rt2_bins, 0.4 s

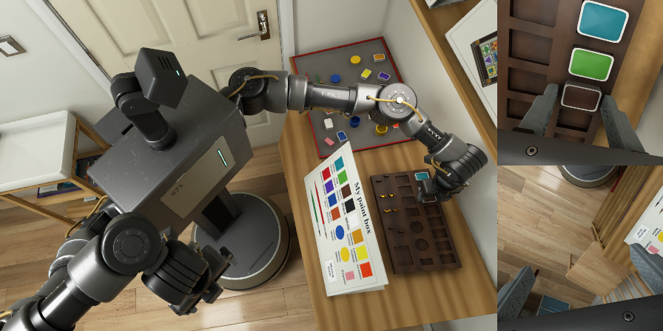R 354 -154 490, 0 0 -100, 0 100 0, 110. L 605 489 45, 0 0 -100, 68 73 0, 51. Base. Camera 533 -77 1178, -39 21 -90, 73 67 -16

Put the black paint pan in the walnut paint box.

0 128 128 128 128 128 128 0 78 154 147 129 128 165 130 128 128 128
